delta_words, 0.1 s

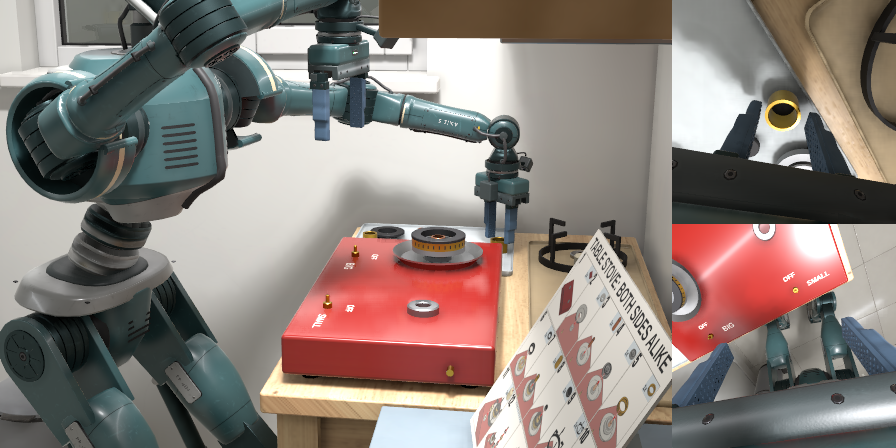R 4 252 1491, 0 100 0, -43 0 -90, 110. L 325 562 1994, -1 100 0, 56 1 -83, 45. Base. Camera 602, 0 26 97, 100 1 0

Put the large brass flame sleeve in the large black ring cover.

R right 0 L down 3 tipaway 0 close 14 B500500500
